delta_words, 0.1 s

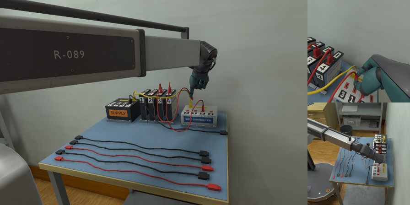R 151 241 812, -27 96 11, 36 -1 93, 0, tips 13 37 121, 16 62 122, 7 32 70, -8 29 64, -17 31 57. Base. Camera 386, -3 31 95, 100 9 0

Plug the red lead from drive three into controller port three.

R left 15 down 30 away 5 tipaway 1 tipleft 2t503515494i502485496m500500500r500500499l501500501 B500500500
